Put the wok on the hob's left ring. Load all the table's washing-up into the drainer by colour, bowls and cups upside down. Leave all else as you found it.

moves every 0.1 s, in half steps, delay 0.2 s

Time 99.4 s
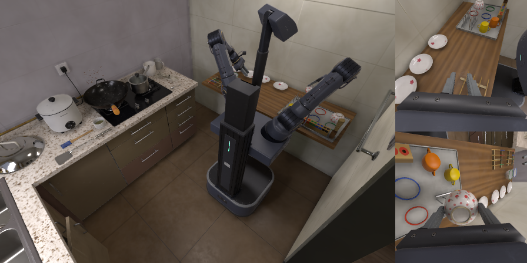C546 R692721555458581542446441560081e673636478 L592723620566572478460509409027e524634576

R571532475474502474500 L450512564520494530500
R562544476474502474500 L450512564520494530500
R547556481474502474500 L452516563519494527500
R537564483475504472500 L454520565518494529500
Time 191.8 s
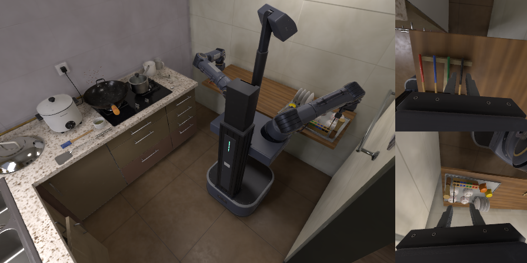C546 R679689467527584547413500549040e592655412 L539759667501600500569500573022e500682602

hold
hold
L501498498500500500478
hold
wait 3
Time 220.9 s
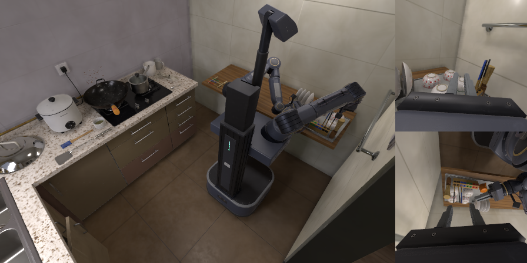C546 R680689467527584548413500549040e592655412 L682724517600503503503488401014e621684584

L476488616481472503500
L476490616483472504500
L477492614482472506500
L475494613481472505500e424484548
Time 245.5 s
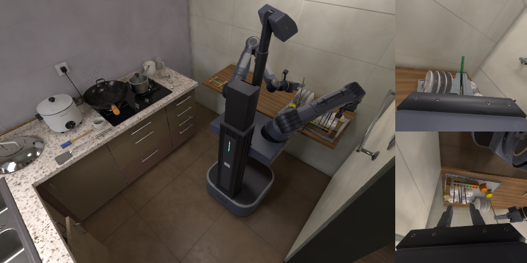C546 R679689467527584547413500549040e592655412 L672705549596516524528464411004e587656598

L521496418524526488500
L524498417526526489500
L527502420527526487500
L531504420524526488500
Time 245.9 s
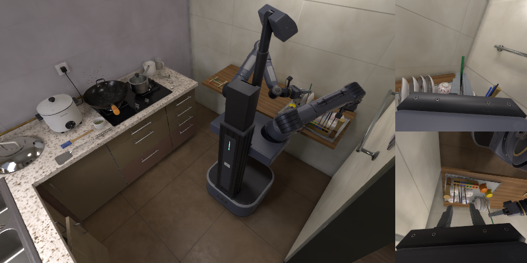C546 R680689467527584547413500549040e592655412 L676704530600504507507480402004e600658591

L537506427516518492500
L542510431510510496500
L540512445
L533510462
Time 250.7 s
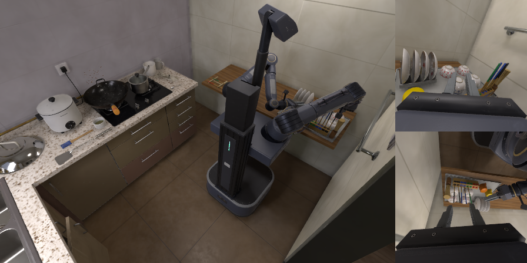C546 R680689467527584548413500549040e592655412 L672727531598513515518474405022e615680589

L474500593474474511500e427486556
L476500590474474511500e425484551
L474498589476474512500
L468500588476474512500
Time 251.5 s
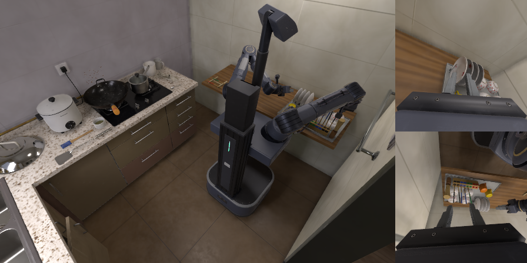C546 R679689467527584548413500549040e592655412 L661727570581540542558450436022e583676612

L448500578476472512500
L444500572476474512500
L440500571476474512500e404484497
L431498573476476512500e394486491
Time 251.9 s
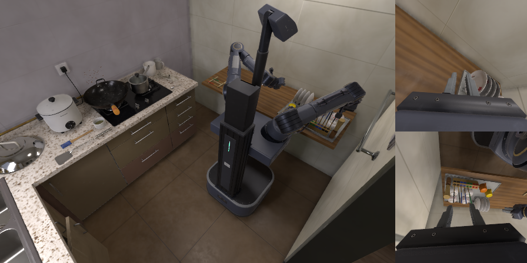C546 R679689467527584548413500549040e592655412 L651728588568556548573445459022e562671616

L424498574478478511500e388486482
L417498576479478509500e387484470
L411500574479478509500e390488463
L408498570481480509500e397490457
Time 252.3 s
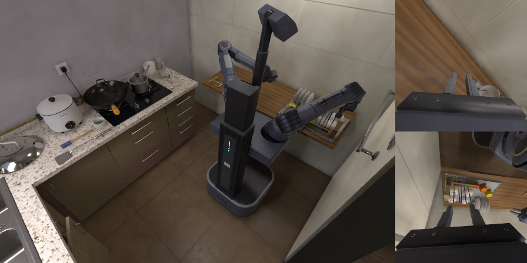C546 R679689467527584548413500549040e592655412 L637727604554569548583447483022e539668614

L409500564482480508500e409494454
L402500563481478509500e414498451
L400500558481480509500e424504453
L400500554481480509500e434506455
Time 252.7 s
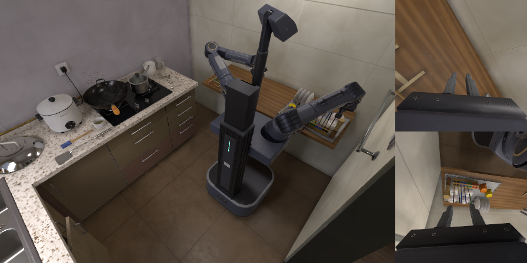C546 R679689467527584548413500549040e592655412 L617727619542579544587451504022e517666605

L399500551481478509500e441510458
L400500549481480509500e453512463
L398500549481480509500e460510466
L400502547481480509500e469510474
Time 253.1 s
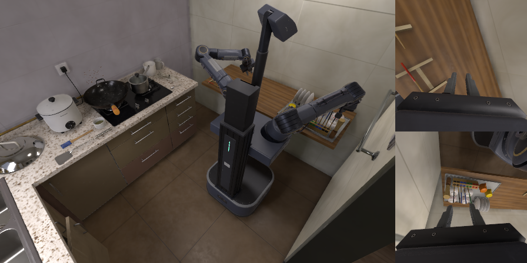C546 R679689467527584547413500549040e592655412 L595727632530588537588459525022e501667595

L400504547481480509500e474510479
L396508548481478509500e481510483
L398512547481478509500e487508490
L400516547481480509500e491510496
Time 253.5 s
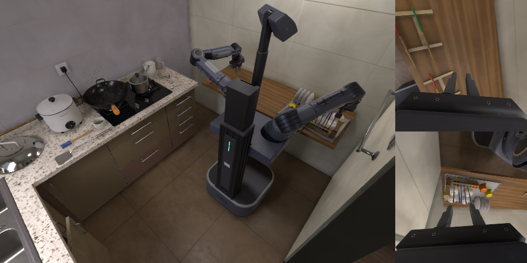C546 R679689467527584547413500549040e592655412 L573728643519594527585470543022e493670589

L400522547480480511500e498514506
L404534543480480511500e501520513
L410544541483480510500e502526520
L428558533484480508500e505534526
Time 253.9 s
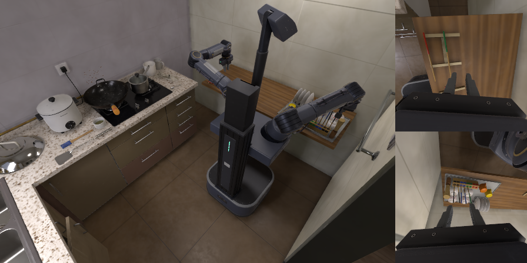C546 R679689467527584547413500549040e592655412 L551731653509598515579484559022e491673588

L451566523485484509500
L474562511491490507500
L490552504496494505500
L498528499
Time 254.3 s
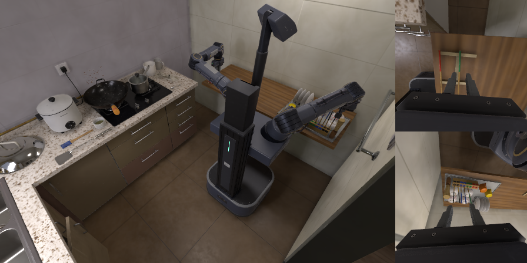C546 R679689467527584547413500549040e592655412 L535744660502600502571497571022e492680593

L501508498
hold
hold
hold
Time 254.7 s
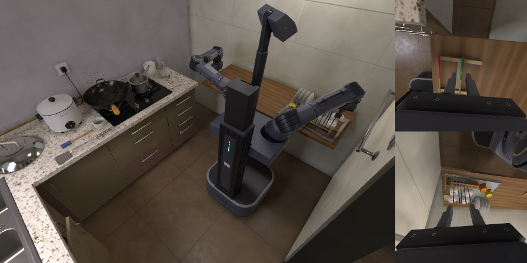C546 R679689467527584547413500549040e592655412 L533751661500600500569500573022e492683595

hold
L503498499
hold
L503498499
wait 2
L503512499498498499500
L503526497
L503534499
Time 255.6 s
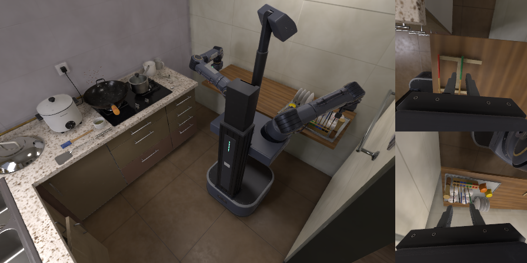C546 R679689467527584547413500549040e592655412 L534751661500600500569500573022e493683595

L503534499
L501530498
L501524498e497520503
L501514498
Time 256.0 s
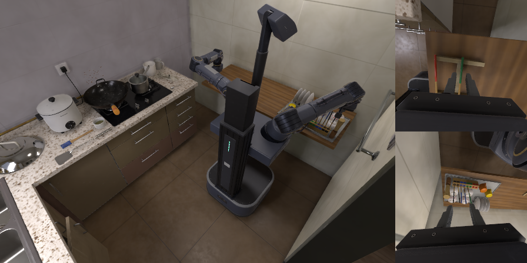C546 R679689467527584547413500549040e592655412 L534757661500600499568500573022e493686596

hold
hold
L501498498501500498478
hold
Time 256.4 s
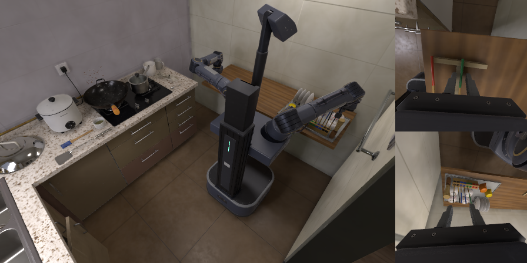C546 R679689467527584547413500549040e592655412 L534761661500600499568500573022e492689597

L500498500500500500500
hold
hold
hold
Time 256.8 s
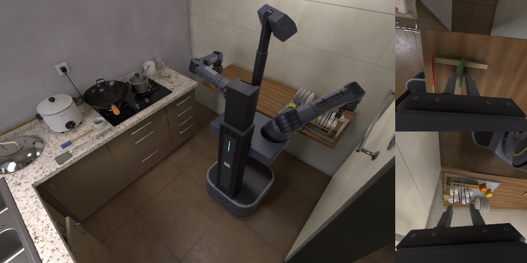C546 R679689467527584547413500549040e592655412 L534761661501600500568500573016e492689596

hold
hold
L501470498502502501500
L503438499504504500500
L514414497513512495500
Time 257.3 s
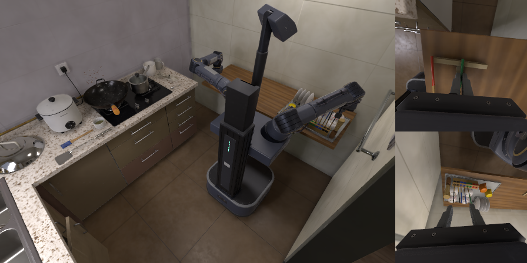C546 R679689467527584547413500549040e592655412 L534761661501600500568500573004e492689596

L528408494519520491500e483460463
L547406487524524488500e483464463
L562412480525526487500
L577424476527526487500
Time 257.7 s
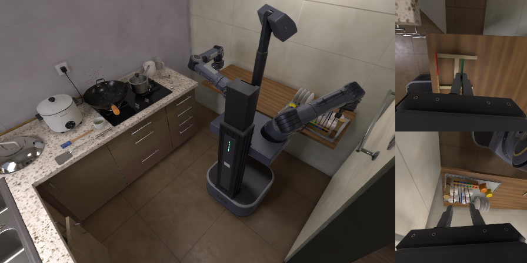C546 R679689467527584547413500549040e592655412 L537745660504600508574491567004e490680591

L588438471524526488500
L595448468525526487500e498490488
L601456466527526487500e498498495
L599464465527526487500
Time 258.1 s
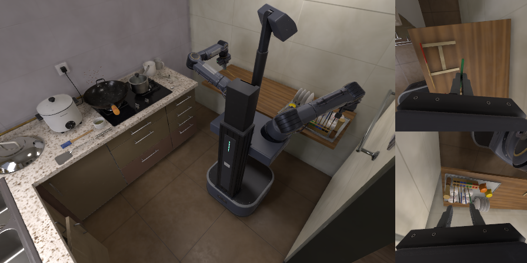C546 R679689467527584547413500549040e592655412 L553728655516595525584473548004e488673585

L601468464525526487500
L607474462525526487500
L607478462524526488500e517496522
L606480459526526489500e525500530
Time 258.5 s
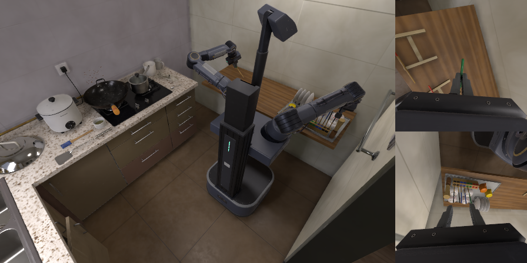C546 R679689467527584547413500549040e592655412 L574720647531587539587458524004e489672585

L605484461527526487500
L606486459525526487500
L604486459525526487500
L605484455527526487500e550500547
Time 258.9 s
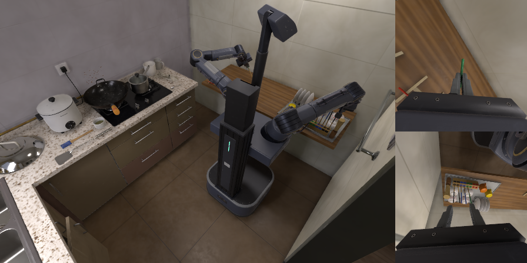C546 R679689467527584547413500549040e592655412 L597716639547575547585448498004e495671591

L600484453526526489500e554508553
L599484448524526488500e560514555
L597484443525526487500e567520554
L595484438527526487500e573526554
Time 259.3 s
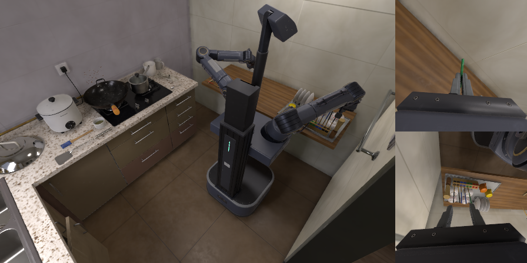C546 R679689467527584547413500549040e592655412 L620713629562561549577444471004e505671601

L593484432527526487500e582530553
L586484429524526488500e585532546
L584484422526526489500
L576486415524524488500
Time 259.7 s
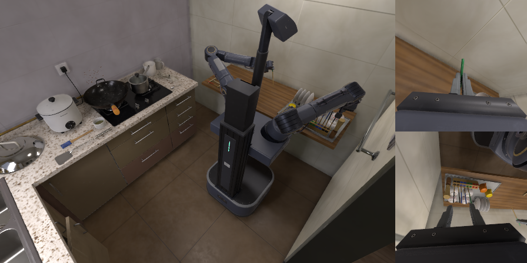C546 R679689467527584547413500549040e592655412 L640710616577545546564445447004e521675612

L568486409522522488500
L559486403522522489500
L551486398524522490500
L539486391524524490500
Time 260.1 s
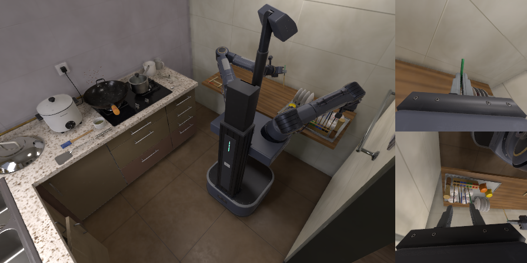C546 R679689467527584547413500549040e592655412 L656707600586532539550451429004e542681620

L529488389522524489500
L520490385522522489500
L513490384522522489500
L512490382524524490500
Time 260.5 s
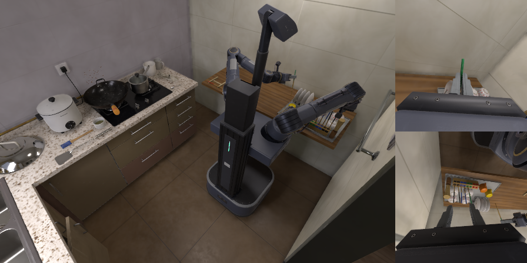C546 R679689467527584547413500549040e592655412 L666704574595517526531463412004e563683620

L515492385522522489500
L520496383522522489500
L524498384522522489500
L531500389522522489500
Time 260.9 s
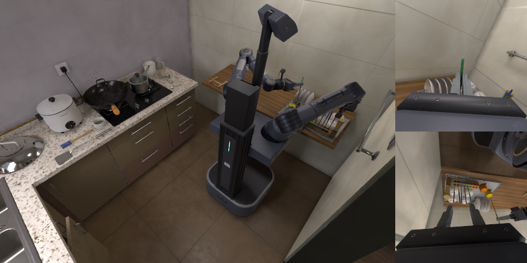C546 R679689467527584547413500549040e592655412 L669702549599506512513476404004e585682614

L535504393522522489500
L542508405516516494500
L546512420510510498500
L542512440
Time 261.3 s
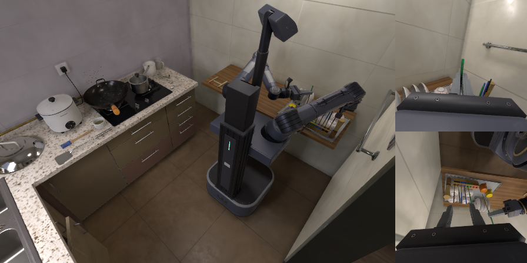C546 R680689467527584547413500549040e592655412 L676703524600498496496492400004e605683601

L535510458501502498500
L518506482
hold
hold
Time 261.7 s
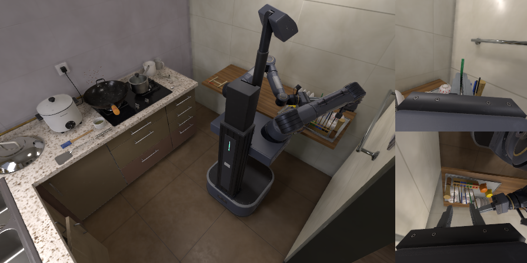C546 R680689467527584547413500549040e592655412 L686705510600496492492497400004e617686590

hold
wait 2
L497498503
L495498502
hold
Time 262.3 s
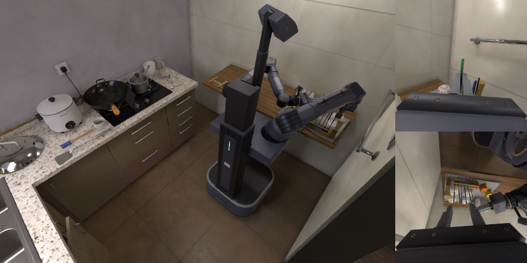C546 R680689467527584548413500549040e592655412 L686706510600496491491497400004e618686589

hold
hold
L499508502
L499518502
L499526502
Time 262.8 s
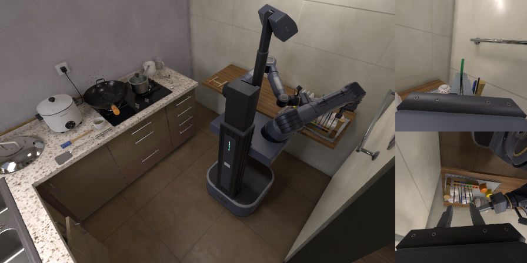C546 R680689467527584548413500549040e592655412 L686706510600496491491497400004e617686589

L497528501499500502500
L497528501
L497522501
L497518501
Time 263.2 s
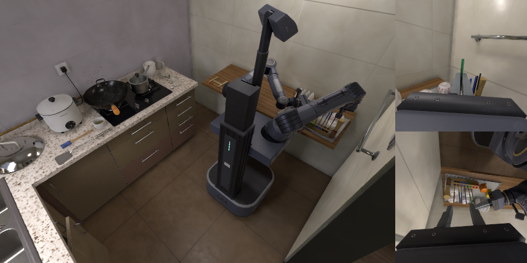C546 R680689467527584548413500549040e592655412 L686711510600497491491497400004e618690589

L497514501
hold
hold
hold
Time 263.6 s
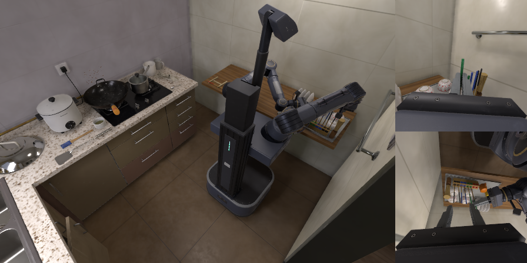C546 R680689467527584548413500549040e592655412 L686715510600497491491496400004e619693589

L501514498502500501500
L502530496504500502500
L502538494506500502500
L502536494505500504500
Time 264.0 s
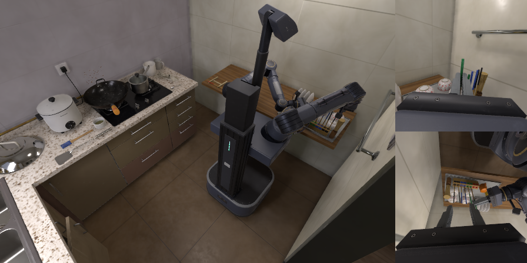C546 R680689467527584548413500549040e592655412 L686716510600497491491497400004e619694589

L502530496503500503500
L501522498503500503510
L498512499
L498504499
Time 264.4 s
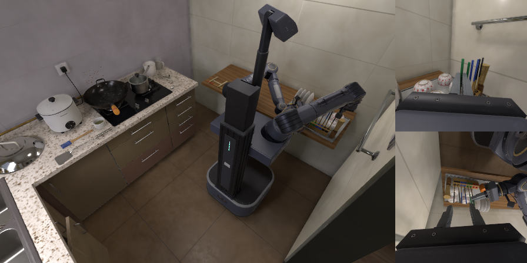C546 R680689467527584548413500549040e592655412 L687724509600500491491500400004e621698587

hold
hold
hold
hold
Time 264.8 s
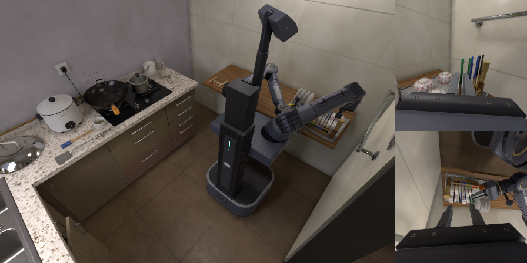C546 R680689467527584548413500549040e592655412 L687726509600501491491501400014e622698586

hold
hold
hold
L470496505e497492503
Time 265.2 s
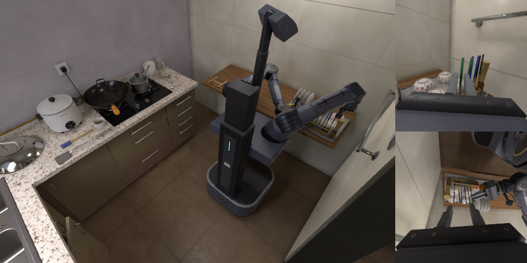C546 R680689467527584548413500549040e592655412 L687726509600501491491501400014e622698586

L441492512498498499500
L431488536489492506500
L436486565479484513508
L457484588476480516500
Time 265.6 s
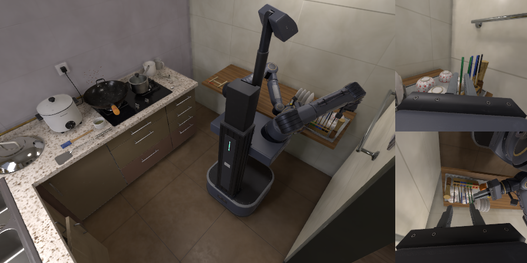C546 R680689467527584548413500549040e592655412 L682725510600501492492500400014e621697588

L478484601473478517500
L486486607473478517500e418486572
L487488609473478517500e409482568
L487490609474478515500
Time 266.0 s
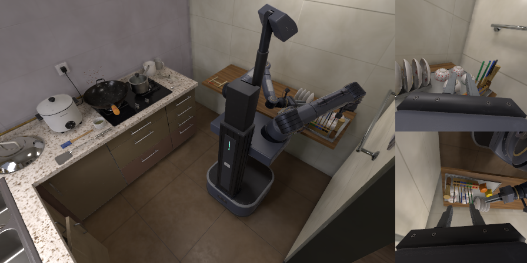C546 R680689467527584548413500549040e592655412 L673723524599510502504486401022e610697601

L486492607474478515500
L485492609473478517500
L485494609473478517500
L486496607473480517500
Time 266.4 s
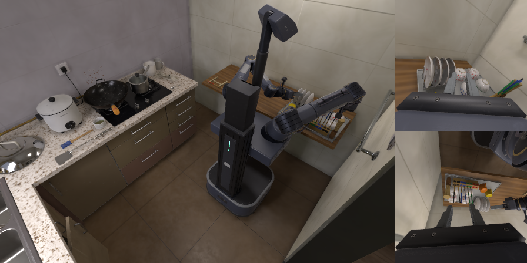C546 R679689467527584548413500549040e592655412 L670721548596525515522468408022e589694614

L485496609473478517500
L483498608473478517500
L479500602475480518500
L466500598475480518500e422482500
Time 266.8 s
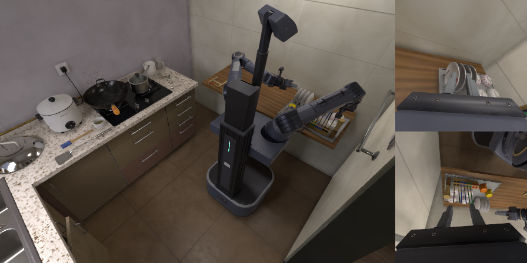C546 R679689467527584548413500549040e592655412 L667720574587543524544454423022e567690621

L449500596473478517500e416486498
L434504581473478517500e416486493
L425504566476476516500e423484488
L421504554479474515500e431482484
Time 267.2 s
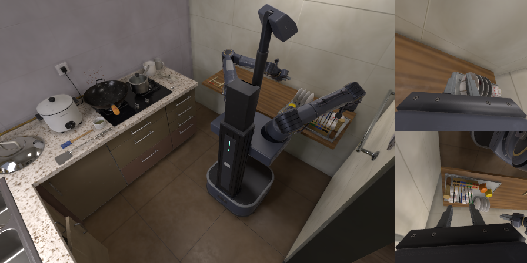C546 R679689467527584548413500549040e592655412 L662720594578557527559448438022e549686622

L422506541481472514500e440482484
L420506532481470514500e445482482
L418506525479468513500
L418506520479470513500
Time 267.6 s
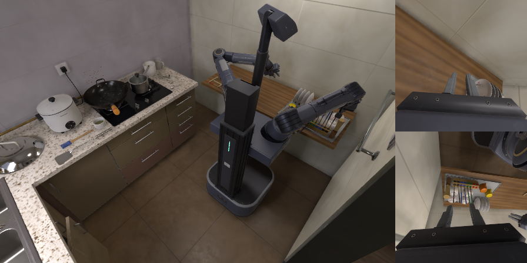C546 R679689467527584547413500549040e592655412 L644721609564571529576447463022e533683619

L417506518481470514500
L417506511481470514500e451484473
L414508508481470514500e449492472
L415508506481470514500e449492470
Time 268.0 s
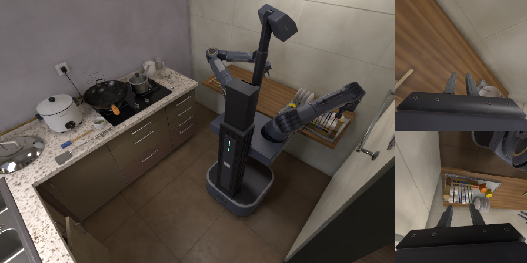C546 R679689467527584547413500549040e592655412 L626722614549582531587452490022e521679614

L413508505481470514500e450492469
L416512504479470513500
L414516503479470513500
L418518505481470514500
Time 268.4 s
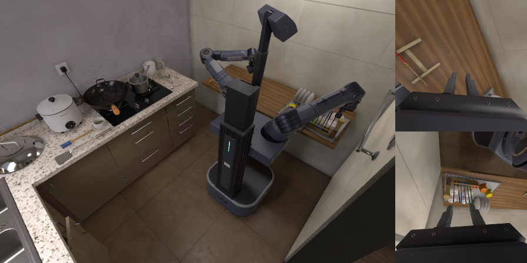C546 R679689467527584547413500549040e592655412 L607724615534590528591461516022e510677607

L419522503481470514500
L421528502481470514500e465506470
L423536503481470514500e467514475
L430546501479470513500e474508479
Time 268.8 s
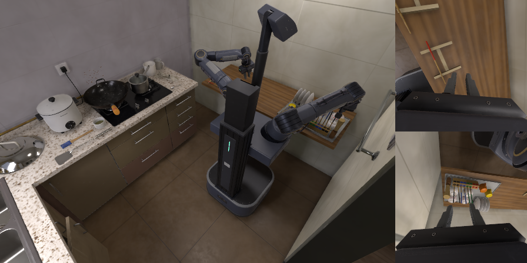C546 R679689467527584547413500549040e592655412 L589728616519596520587474542022e500676599

L439552501481470514500e482508486
L457558499484474513500
L472560499485476511500
L486556498489484506500
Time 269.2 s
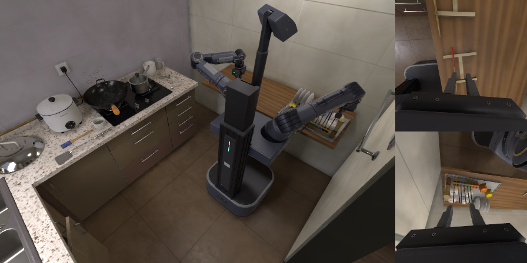C546 R679689467527584547413500549040e592655412 L574738617506599508577490563022e494679595

L494544498494492504500
L499526497
hold
hold
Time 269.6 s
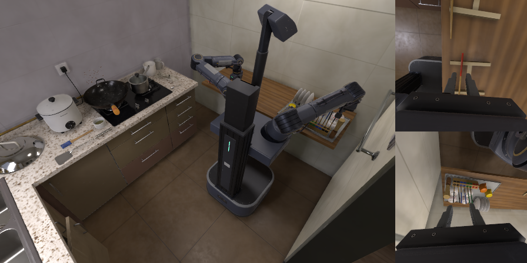C546 R679689467527584547413500549040e592655412 L569750617500600500569500573022e494682597

hold
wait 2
L503500499e498510504
Le498510504
hold
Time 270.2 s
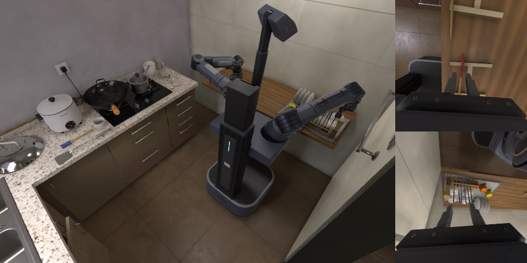C546 R679689467527584547413500549040e592655412 L569751616500600500569500573022e495682597

hold
L501512498
L500526500
L500534500
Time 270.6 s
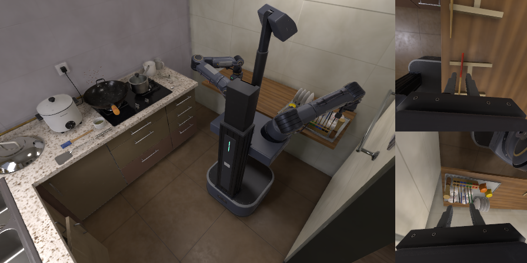C546 R679689467527584547413500549040e592655412 L570751616500600500569500573022e495683598

L502534501
L501530498
L501524498
L500512500
